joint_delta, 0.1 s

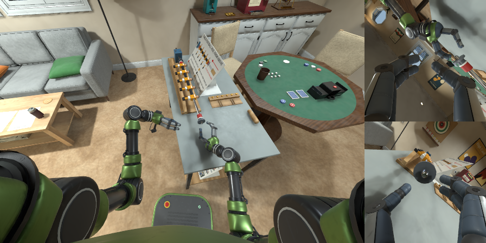R joints 1 -17 111 51 -57 -13, 549 -109 854, 95 31 0, 21 -63 75, 52, tips 0 -35 146, 12 34 147, -12 34 147. L joints 7 7 110 52 -93 -122, 489 55 952, -21 -96 -19, 75 -4 -66, 22, tips 0 20 146, 12 -19 146, -12 -19 147. Torso joints 548. Base. Camera 104 5 1543, 57 4 -82, 6 -100 0

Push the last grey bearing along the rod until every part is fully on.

R513513544399402545499t500500500i500499500m500500500 L500466564434522557501t500500500i500500500m500500500 B500500500
